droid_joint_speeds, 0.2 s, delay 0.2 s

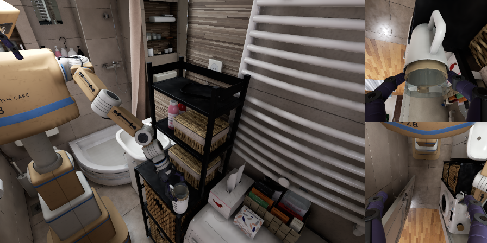R joints 162 -15 -132 49 13 108 152, 284 10 1593, 0 0 -100, 0 100 0, 126, tips 0 -74 146, 0 74 147. L joints 77 -5 129 41 23 0 145, 623 402 1023, 53 17 -83, -30 95 0, 65, tips 0 41 146, 0 -40 147. Torso joints 752. Camera 965 76 1710, -60 58 -55, 68 73 3

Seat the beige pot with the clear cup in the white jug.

[0.00, 0.00, 0.00, 0.00, 0.00, 0.00, 0.00, 0.00, 0.000, 0.000, 0.000, 0.000, 0.000, 0.000, 0.01, -0.01, 0.00, 0.03, 0.00, -0.01, 0.00, 0.47, 0.000, 0.040, 0.002, 0.000, -0.052, 0.005, 0.000]
